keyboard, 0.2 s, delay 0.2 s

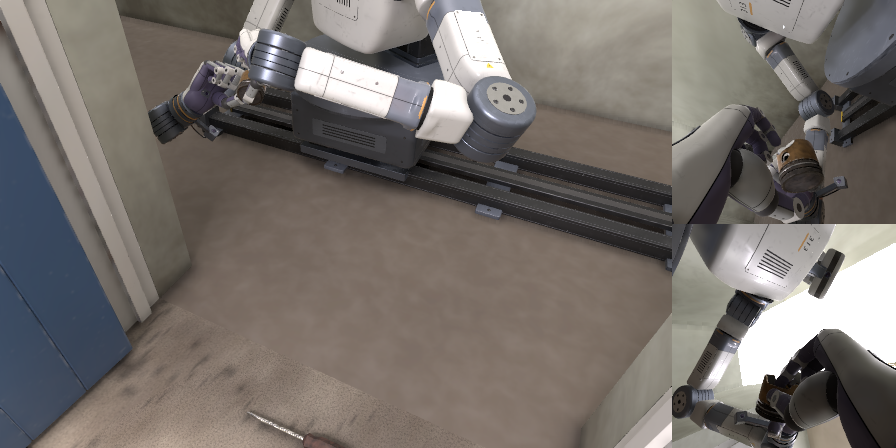R -165 412 847, 78 -20 -60, 33 -68 65, 0, tips 19 35 122, 17 52 122, 6 45 63, -10 43 56, -22 41 51. L -152 385 823, -50 75 42, -13 41 -90, 38, tips 16 -6 123, 16 -74 107, 7 -43 73, -10 -40 63, -22 -39 57. Base. Camera 746, 0 67 74, 100 -1 0

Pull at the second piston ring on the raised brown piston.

L> d4 r6 s6 x12 thumb 1 -5 -3 ring 0 0 2 little 0 0 2
